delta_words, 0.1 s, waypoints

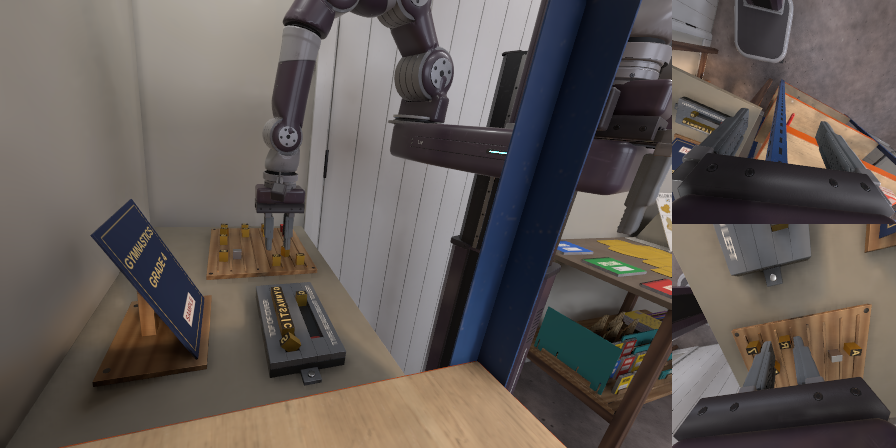R -100 249 608, 1 100 0, -95 1 -32, 28. L 261 55 322, 0 100 0, 60 0 -80, 94. Base. Camera 1166, 3 30 95, 99 -11 0

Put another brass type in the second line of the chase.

R down 14 near 1 tipaway 0 L right 0 tipaway 0 B500500500
